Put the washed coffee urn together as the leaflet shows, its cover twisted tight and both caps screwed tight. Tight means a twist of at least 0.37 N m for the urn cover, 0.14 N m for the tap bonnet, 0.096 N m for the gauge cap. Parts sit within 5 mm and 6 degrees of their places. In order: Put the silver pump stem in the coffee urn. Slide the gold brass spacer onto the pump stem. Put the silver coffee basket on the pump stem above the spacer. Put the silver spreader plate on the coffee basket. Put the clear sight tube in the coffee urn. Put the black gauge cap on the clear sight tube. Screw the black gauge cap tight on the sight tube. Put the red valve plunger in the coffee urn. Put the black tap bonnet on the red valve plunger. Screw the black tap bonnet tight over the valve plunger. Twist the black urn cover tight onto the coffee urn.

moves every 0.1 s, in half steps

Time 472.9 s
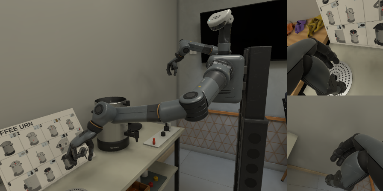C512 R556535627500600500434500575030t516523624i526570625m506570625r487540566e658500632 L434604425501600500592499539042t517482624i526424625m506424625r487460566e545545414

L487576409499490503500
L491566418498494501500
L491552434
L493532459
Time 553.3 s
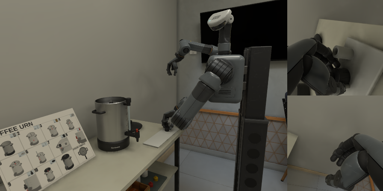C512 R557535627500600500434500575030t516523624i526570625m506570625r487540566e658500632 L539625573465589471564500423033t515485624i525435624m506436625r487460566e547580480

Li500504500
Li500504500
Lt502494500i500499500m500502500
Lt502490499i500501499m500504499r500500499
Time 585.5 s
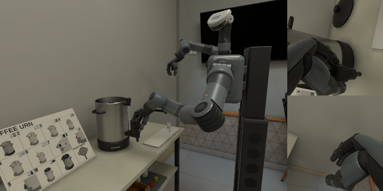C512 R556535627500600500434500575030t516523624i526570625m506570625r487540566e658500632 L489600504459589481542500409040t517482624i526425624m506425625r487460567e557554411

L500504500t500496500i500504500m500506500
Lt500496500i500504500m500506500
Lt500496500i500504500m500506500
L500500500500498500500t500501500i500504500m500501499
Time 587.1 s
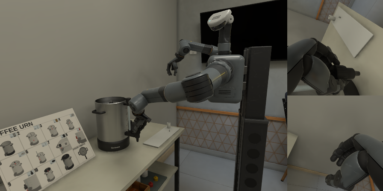C512 R557535627500600500434500575030t516523624i526570625m506570625r487540566e658500632 L489600503462589525444499417031t517477623i526430624m506431625r487460560e545528409

L496502493499586498500
L496502493499594498500
L494502494499596498500t499492499r500499498
L492502495499586498500
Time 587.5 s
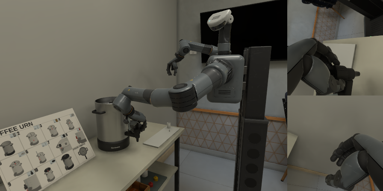C512 R556535627500600500434500575030t516523624i526570625m506570625r487540566e658500632 L488601503486589544404499471031t517478623i526430624m506431625r487459558e535539421

L495500496497560499500e456504554
L498500497497536499500
L499500498497516499500
L502500499500504500500
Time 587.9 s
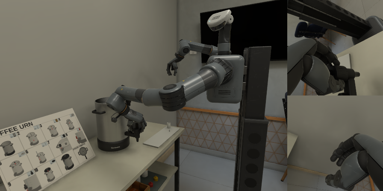C512 R556535627500600500434500575030t516523624i526570625m506570625r487540566e658500632 L488601503501589545400500503031t516478624i526431624m506431625r487458556e528540430

hold
hold
Lt501494499i500502500m500504499
Lt500499500i500501500m500501500
L501500497500502500500t500501500i500499500m500499500
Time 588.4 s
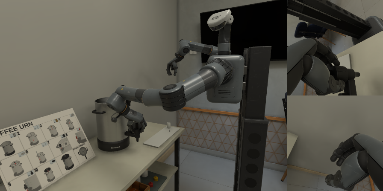C512 R556535627500600500434500575030t516523624i526570625m506570625r487540566e658500632 L488601503501589546400500503032t516479624i526431624m506431625r487458556e528540429

L501500497500500500500t500501500i500498500m500498500
L502496499500488500500t500502500i500497500m500498500
L503492501500470500500t500502500i500497500m500497500
L507492503500444500500t501505500i501494500m500492500r500501502
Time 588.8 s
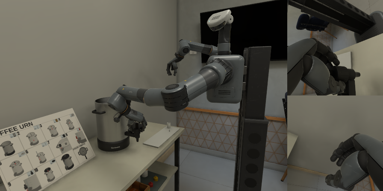C512 R556535627500600500434500575030t516523624i526570625m506570625r487540566e658500632 L488600503494589545401500487038t516481624i526428624m506428625r487458556e530539426

L509496504500422500500t501504500m500493499r500501505
L508498505500410500500m500496499r500502506e558460430
L507498507501406502500r500501506e558446435
L507500507501412502500i500499500r500500505e551448449
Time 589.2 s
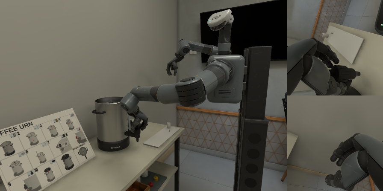C512 R556535627500600500434500575030t516523624i526570625m506570625r487540566e658500632 L489600503467590530431499428046t516485624i526423624m506422624r487460563e541532413

L506500506503420501500r500500504e536450468
L502500506503428501500t500499500e527462478
L502498506503440501500
L504498510503448501500
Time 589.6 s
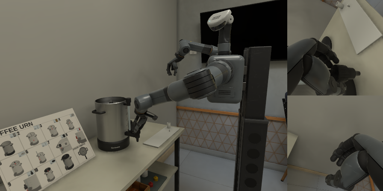C512 R556535627500600500434500575030t516523624i526570625m506570625r487540566e658501633 L489600503457589511474499403046t517484624i526423624m506422624r487460566e548524407

L504498510501452502500e526544488
L505500511501446502500e539600494
L500500507501428502500e545632507
L495498503501424502500
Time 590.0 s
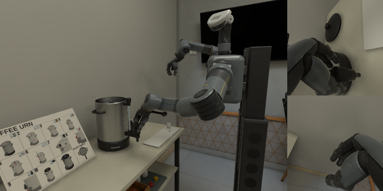C512 R557535627500600500434500575030t516523624i526570625m506570625r487540566e658500632 L489600504457590491521500402046t517484624i526423624m506422624r487460566e555542406

L494496502501442502500
L497496502499464503500
L498500501498484501500
hold
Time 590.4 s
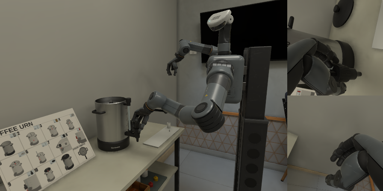C512 R556535627500600500434500575030t516523624i526570625m506570625r487540566e658501632 L489599504459589481542500409046t517484624i526423624m506422624r487460566e557554411

L500500500
hold
Lt500495500i500504500m500504500
L500504500m500505500
L500508500t500495500i500504500
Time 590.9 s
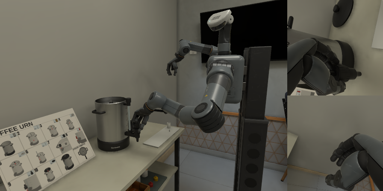C512 R556535627500600500434500575030t516523624i526570625m506570625r487540566e658501633 L489600504459589481542500409038t517480624i526426624m506426624r487460566e557555411

L500506500500498500500t500495500i500504500m500505500
L500504500t500496500i500504500m500505500
Lt500501500m500505500
Li500503501m500499500
L500500500500498500500t501496499i500499500m500501499
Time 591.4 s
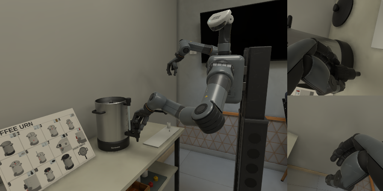C512 R556535627500600500434500575030t516523624i526570625m506570625r487540566e658501632 L489601504459589480543500410034t516480624i526429625m506430625r487460566e557555411

L500500500500504500500t501491499i500501500m500503499r500500498
L502500499500520500500t501492499r500500497
L502500496500538500500
L502502496500556500500i500502499r500500497
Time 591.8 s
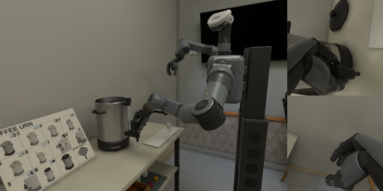C512 R556535627500600500434500575030t516523624i526570625m506570625r487540566e658501632 L489601504457589486530499404032t517477624i526429625m506430625r487460564e557550409

L503504498502568499500t500493499m500504499r500500497
L501502494501566497500t500492499i500502500
L498502494501556497500t501491498i500501500r500500497
L497502495500550500500
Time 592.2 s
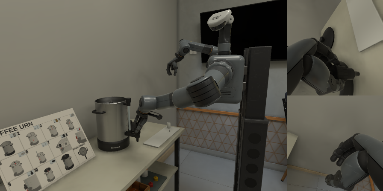C512 R556535627500600500434500575030t516523624i526570625m506570625r487540566e658501632 L489601504455589507482499402031t516477624i526430624m506430625r487460561e550528406

L497502495500552500500m500505498r500499497
L497504495499560498500t500493499i500503500e481522515
L497504495499574498500
L497502495501586497500r500499499
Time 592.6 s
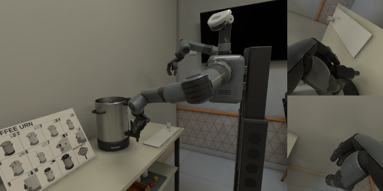C512 R557535627500600500434500575030t516523624i526570625m506570625r487540566e658500632 L489601503462589526441499419030t517476623i526429625m506429625r487459558e545530409

L494502494501594497500
L492502495499596498500
L495502496499576498500
L497502499498548497500
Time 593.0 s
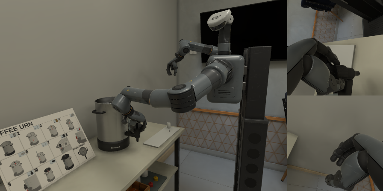C512 R556535627500600500434500575030t516523624i526570625m506570625r487540566e658500632 L488601503486589544404500471030t517476623i526429625m506429625r487458557e535540421

L500502500497524499500
Lt497494499i500503499r500499499
hold
L502502499499502498500
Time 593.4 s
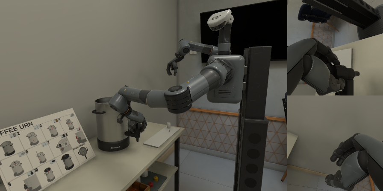C512 R556535627500600500434500575030t516523624i526570625m506570625r487540566e658500632 L488601503491589545402499481030t517476624i526430624m506430625r486457556e533541424

hold
hold
Lt499491498m500506498
L502500499500502500500t499486497i500505499m500508497
L500500500500506500500m500509497
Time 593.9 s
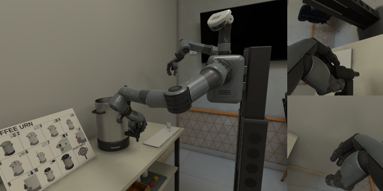C512 R556535627500600500434500575030t516523624i526570625m506570625r487540566e658500632 L488601503492589544402500482030t517476623i526430624m506430624r486457556e532541424

L500500500500512500500t499485497i500506499m500510497
L500500500500522500500
L499500498500526500500
L499500498500524500500
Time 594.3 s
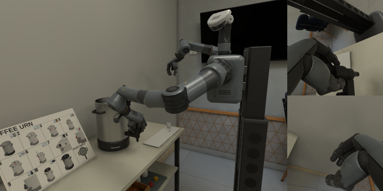C512 R556535627500600500434500575030t516523624i526570625m506570625r487540566e658500632 L488601502497589545400500495029t518475624i526431624m506430625r486457556e530542428

L500500500500518500500
hold
hold
Lt497490497i500504499m500508497
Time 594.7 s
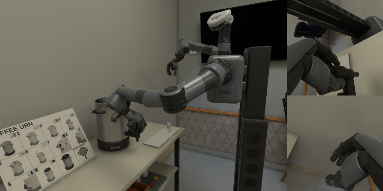C512 R556535627500600500434500575030t516523624i526570625m506570625r487540566e658500632 L488601502500589545400499502029t518475624i526431624m506430625r486457556e529542429

Lt499496499i500501500m500503499
L501502502499504498500t500501500i500499500m500499500
Lt500501500i500498500m500498500
Lt500502500i500498500m500498500
L501500502500502500500t500502500i500497500m500497500
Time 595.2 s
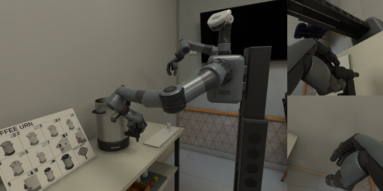C512 R556535627500600500434500575030t516523624i526570625m506570625r487540566e658500632 L488601502502589545400500504033t519478623i526429624m506428625r486457556e529542430

Lt499505500i501494500m500495500r500501502
L500498500t498512500i501489500m500490499r500501505
L500494496t498513500r500503507
L499486491t499507500r500502507
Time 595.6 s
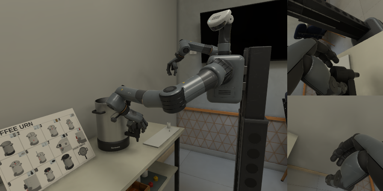C512 R556535627500600500434500575030t516523624i526570625m506570625r487540566e658500632 L488600502502589545400500505052t518488624i527420625m506419624r487459561e529542430

L499474487m500498500r500501505
L500462481500498500500t500499500r500500503
L501448476500494500500
L508434479498486501500r500500501e515458464
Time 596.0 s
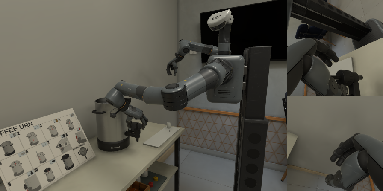C512 R556535627500600500434500575030t516523624i526570625m506570625r487540566e658500632 L488592498501589545400500502056t517490624i527418624m506417624r487460566e530538426

L525424503494472499500
L544422536492458498500
L548442572491448496500
L542466596490442495500
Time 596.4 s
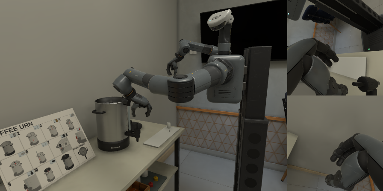C512 R557535627500600500434500575030t516523624i526570625m506570625r487540566e658500632 L495577505489592538404499473056t517490624i527418624m506417624r487460566e534529419

L528490610490440495500e483500518
L511506614490436495500e473508532
L497518611491434494500e467518545
L490526608492434491500e463520554
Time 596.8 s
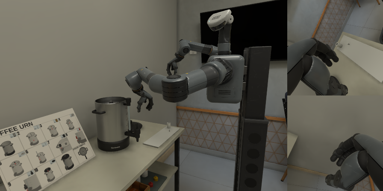C512 R556535627500600500434500575030t516523624i526570625m506570625r487540566e658500632 L498578528479596521427499432056t517489624i527418624m506417624r487460566e529531425

L484532605494434490500e465526560
L474536602496434490500
L468540599498432489500
L463544595498432489500
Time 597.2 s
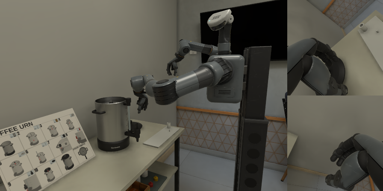C512 R556535627500600500434500575030t516523624i526570625m506570625r487540566e658500632 L493585549482598506469500405056t517489624i527418624m506417624r487460566e521537440

L461548591498434489500
L456550592501434490500
L454552591502436492500
L450554589504438491500
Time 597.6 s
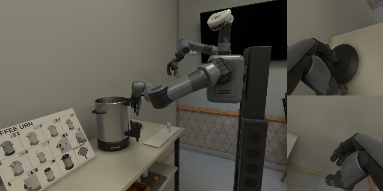C512 R556535627500600500434500575030t516523624i526570625m506570625r487540566e658500632 L484596569491600498518500402056t517489624i527418624m506417624r487460566e519546460

L448556590504440491500
L449558587505444492500
L454552577505454497500
L463544561503466498500
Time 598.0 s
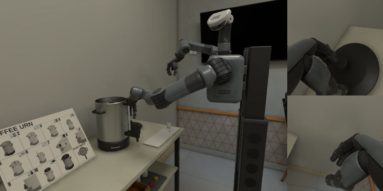C512 R556535627500600500434500575030t516523624i526570625m506570625r487540566e658500632 L474607587500600499556499417056t517489624i527418624m506417624r487460566e523552484

L476530541503480501500
L490518521501490502500
L495508508
L498502501
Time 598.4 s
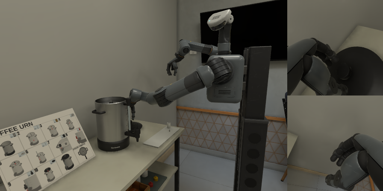C512 R556535627500600500434500575030t516523624i526570625m506570625r487540566e658500632 L471612593501600500564500423056t517489624i527418624m506417624r487460566e526553494

hold
hold
L498506511
L494512520
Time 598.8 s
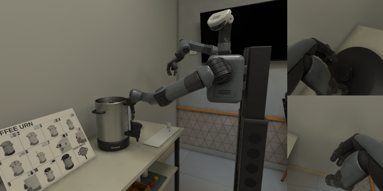C512 R556535627500600500434500575030t516523624i526570625m506570625r487540566e658500632 L470612594500600500564500423056t517489624i527418624m506417624r487460566e526552495

L496530519
L496544512
L499538506
L500524500
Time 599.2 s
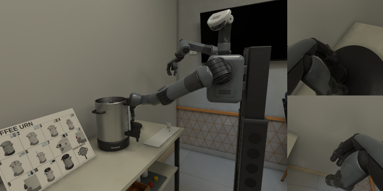C512 R556535627500600500434500575030t516523624i526570625m506570625r487540566e658500632 L470620597500600500564500423056t517489624i527418624m506417624r487460566e530553502

L499512498
hold
hold
hold
Lt499495500i500505500m500505500
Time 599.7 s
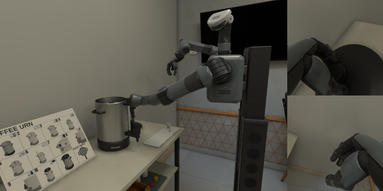C512 R556535627500600500434500575030t516523624i526570625m506570625r487540566e658500632 L470621597500600500564500423056t517489624i527418624m506417624r487460566e531553503

hold
Lt500495500i500505500m500505500
Lt500496500i500505500m500505500
Lt500496500i500505500m500505500
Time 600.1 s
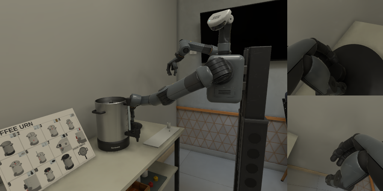C512 R556535627500600500434500575030t516523624i526570625m506570625r487540566e658500632 L469621597500600500564500423043t517484624i526425625m506424624r487460566e531553503

Lt500496500i500505500m500505500
Lt500496500i500504500m500505500
Lt500496500i500505500m500505500
Lt500499500i500500501m500501500
Lt501489498i500504499m500504498r500500499
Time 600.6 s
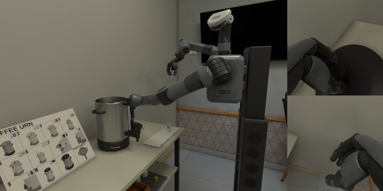C512 R556535627500600500434500575030t516523624i526570625m506570625r487540566e658500632 L469621597500600500564500423036t517481624i526428625m506428625r487460566e531553503

Lt502478495i499509498m500509497r500500497
Lt503471491i499514496m500513495
L500496500t503473492r500500497
L500488500t503472492i499515496m500515495r500500497
L500474500
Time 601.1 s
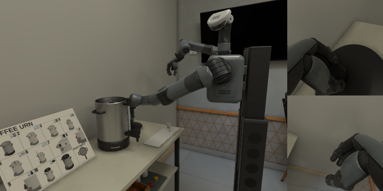C512 R556535627500600500434500575030t516523624i526570625m506570625r487540566e658500632 L469620597500600500564500423033t517478623i526429625m506429624r487460562e530553502

L502456499r500500497e479488478
L503432498r500500497e472480471
L506408498500498500500e472474471
L506390498500492500500r500499498e474470474
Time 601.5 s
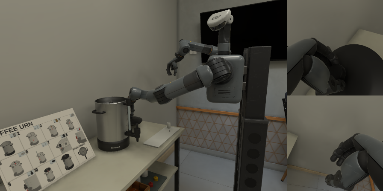C512 R556535627500600500434500575030t516523624i526570625m506570625r487540566e658500632 L470606597500600500564500423033t517479623i526429625m506429624r487460559e525549497

L508380495500486500500e474466478
L508378490500480500500e478464483
L506378487500474500500r500499499e479460490
L503380479499472498500
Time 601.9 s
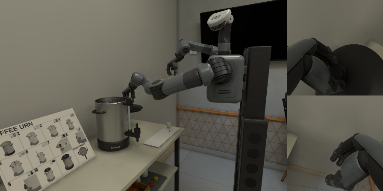C512 R556535627500600500434500575030t516523624i526570625m506570625r487540566e658500632 L472580595500600500575501434033t517479623i526429625m506429624r487459558e520542493

L500380469499470498500
L494384457500468500500
L486392445500466500500
L479404430499466498500
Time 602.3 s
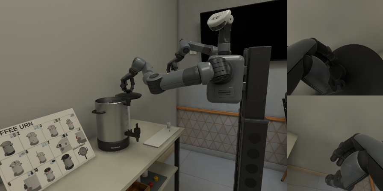C512 R556535627500600500434500575030t516523624i526570625m506570625r487540566e658501632 L470555586500600501588500453033t517479623i526429625m506429624r487458557e517534489

L474416417499466498500e485466465
L466436405500466500500e485474450
L461454394500468500500
L457474388499470498500
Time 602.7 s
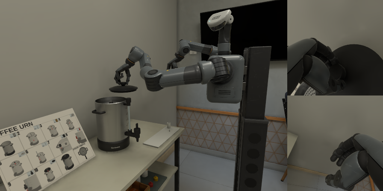C512 R556535627500600500434500575030t516523624i526570625m506570625r487540566e658501632 L464541566500600501597501476033t517479623i526429625m506429624r487458557e514529479

L456490386499470498500
L456504386497474499500
L457514388497478499500
L461518397500484500500e509510428
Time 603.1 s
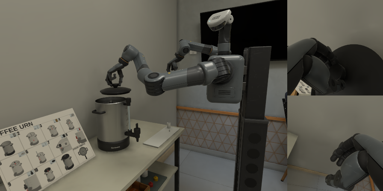C512 R556535627500600500434500575030t516523624i526570625m506570625r487540566e658500632 L454541541500600500600500496033t517479623i526429625m506429624r487458557e514532464

L469520413
L479516437
L489510464
L495504484497500499500
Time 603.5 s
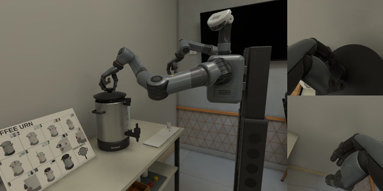C512 R556535627500600500434500575030t516523624i526570625m506570625r487540566e658500632 L449545526500600501600500499033t517479623i526429625m506429624r487458557e516534453

hold
hold
hold
hold
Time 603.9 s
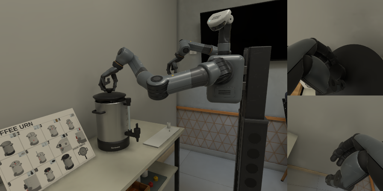C512 R556535627500600500434500575030t516523624i526570625m506570625r487540566e658500632 L448545526500600500600500499033t517479623i526429625m506429624r487458557e516534453

L504500500
L508504502503500501500
L508512502
L507518500
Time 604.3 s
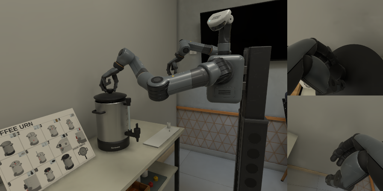C512 R556535627500600500434500575030t516523624i526570625m506570625r487540566e658500632 L450546526500600501600500499033t517479623i526429625m506429624r487458557e516535452

L504520500
L503518501
L501514502
L500508500
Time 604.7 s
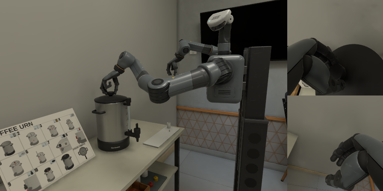C512 R556535627500600500434500575030t516523624i526570625m506570625r487540566e658500632 L450550526500600501600500499033t517478623i526429625m506429624r487458557e517537452

hold
hold
hold
R491502486t500495500i500505500m500505500 L502502499500506500500
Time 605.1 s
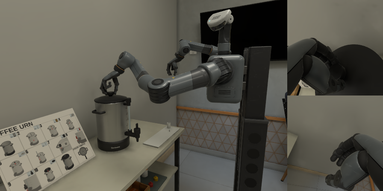C512 R556535627500600500434500575030t516523624i526570625m506570625r487540566e658500632 L450550526500600501600500499033t517478623i526429625m506429624r487458557e517537452

R482504469502498499500t500489500i501511500m500511500 L502502499500512500500
R467510440505488497500t500488500i501511500m500512500 L502502499500522500500
R454516416508480497500 L502502499499530498500
R447522398510472496500 L502502499499536498500
